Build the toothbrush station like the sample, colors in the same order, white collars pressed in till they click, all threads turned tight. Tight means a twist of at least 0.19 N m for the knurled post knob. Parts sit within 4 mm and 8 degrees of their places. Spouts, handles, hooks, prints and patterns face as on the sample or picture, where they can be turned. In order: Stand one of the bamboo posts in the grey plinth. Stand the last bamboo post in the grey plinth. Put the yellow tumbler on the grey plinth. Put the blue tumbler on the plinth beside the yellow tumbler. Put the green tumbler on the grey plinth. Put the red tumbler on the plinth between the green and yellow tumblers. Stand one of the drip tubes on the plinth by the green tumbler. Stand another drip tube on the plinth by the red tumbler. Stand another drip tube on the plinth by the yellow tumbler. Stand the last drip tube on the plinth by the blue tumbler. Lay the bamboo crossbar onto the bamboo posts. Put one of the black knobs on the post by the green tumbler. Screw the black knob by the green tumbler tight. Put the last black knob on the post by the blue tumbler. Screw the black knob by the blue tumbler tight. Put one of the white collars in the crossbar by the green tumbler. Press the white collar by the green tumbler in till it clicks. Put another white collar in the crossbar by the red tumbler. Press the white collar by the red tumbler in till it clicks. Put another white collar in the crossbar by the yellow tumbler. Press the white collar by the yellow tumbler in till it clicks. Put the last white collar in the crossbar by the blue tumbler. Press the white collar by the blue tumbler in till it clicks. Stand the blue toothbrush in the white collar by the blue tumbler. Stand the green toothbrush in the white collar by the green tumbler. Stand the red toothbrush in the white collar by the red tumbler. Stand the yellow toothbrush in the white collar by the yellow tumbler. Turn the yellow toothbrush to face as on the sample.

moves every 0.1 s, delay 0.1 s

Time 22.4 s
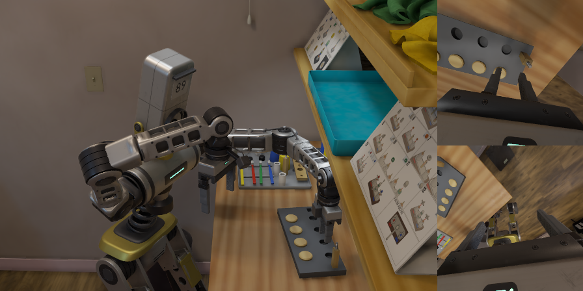C527 R499681521500600500448500415110e431644503 L580746573501600499519499402037e557696645

L487494557500489501500
L488495558500489501500
L490496558500489501500
L491496558501489501500
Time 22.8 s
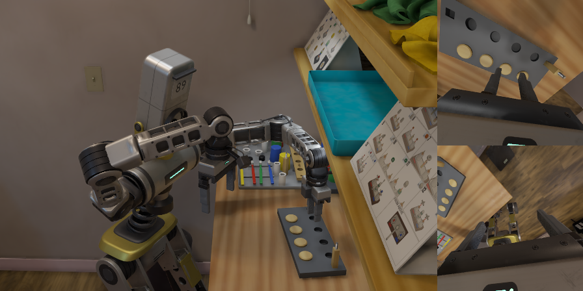C527 R499681521500600500448500415110e431644503 L576744597501600499534499406037e553697669

L491496558501489500500
L491496557500489500500
L492497558500489501500
L492497558501489501500
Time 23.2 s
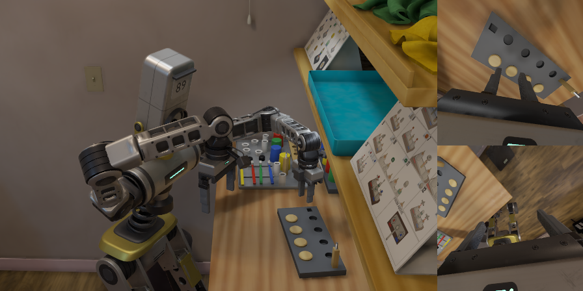C527 R499681521500600500448500415110e431644503 L573742622501600499549499413037e542698690

L492497557501490500500
L492497557501490500500
L493497558500489501500
L493497558500489501500
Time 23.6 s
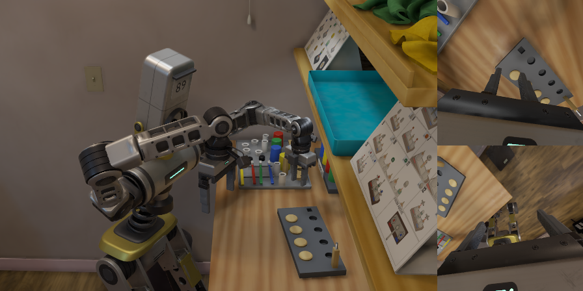C527 R499681521500600500448500415110e431644503 L571741646501600500562499422037e526699705

L494497558501489500500
L495497557501489500500e465506517
Re500501501 L495498557500489500500e467508514
L496498558500490500500
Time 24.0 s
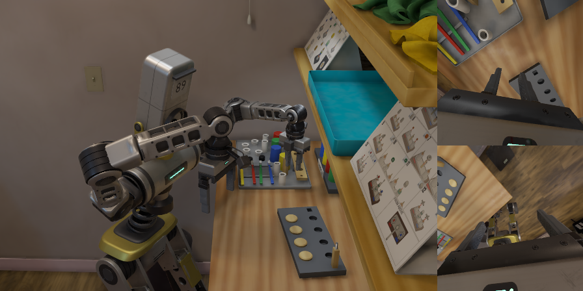C527 R499681521500600500448500415110e431645503 L569739671500600500574500433037e511702714

L497498558501490500500
L498499558501489501500
L499501555500489500500
L500505551501490500500
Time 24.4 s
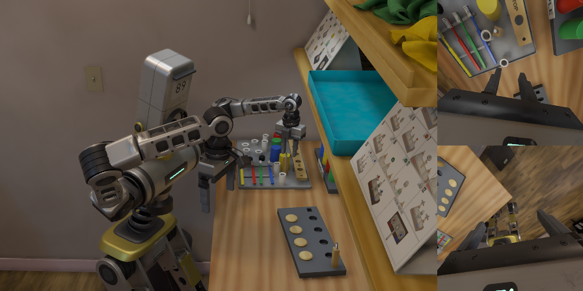C527 R499681521500600500448500415110e431644503 L569739696500600500584500446037e502702717

L500511540501493500500
L501515527501496500500
L501514514501498500500
L501509505
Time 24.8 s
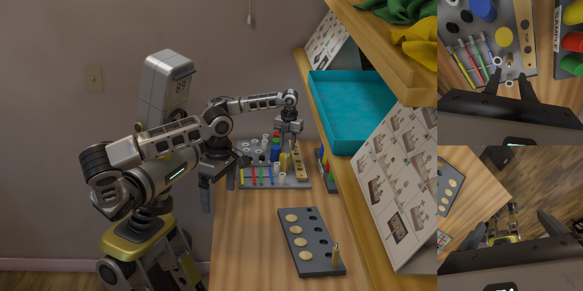C527 R499681521500600500448500415110e431644503 L570744711500600500589500454037e499702718

L500504501500499500500
hold
hold
hold
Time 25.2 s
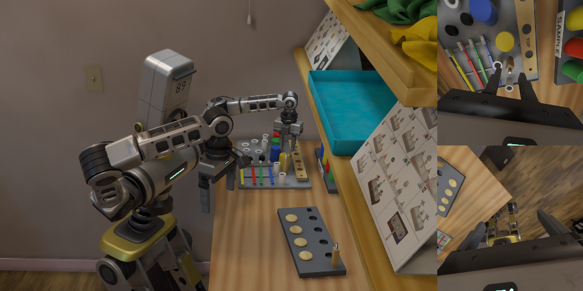C527 R499681521500600500448500415110e431644503 L570745712500600500589500455037e499702718

L500500499500503500500
L500500499500506500500
L500500499500510500500
L499500500500513500500
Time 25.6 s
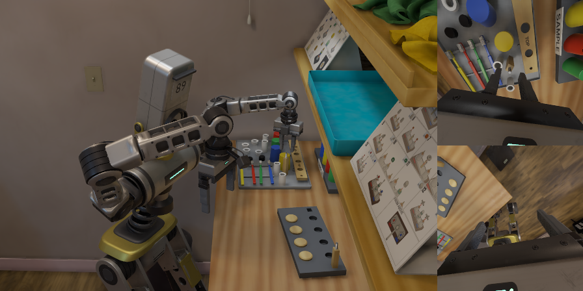C527 R499681521500600500448500415110e431644503 L570745711500600500585500447037e499702718

L499500500499513500500
L499501499499511500500
L500510499500508500500
L500520500500505500500
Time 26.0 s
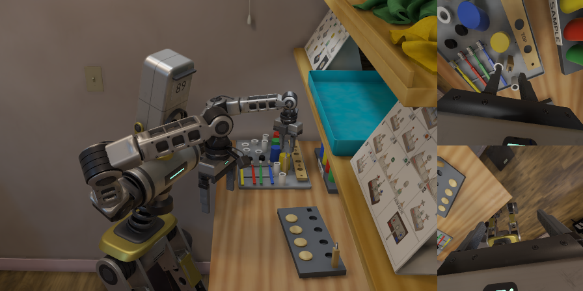C527 R499681521500600500448500415110e431644503 L569747711500600500575500434037e498701718

L500528500
L500531500
L500525500
Re500499500 L500516500500500500473e499504500
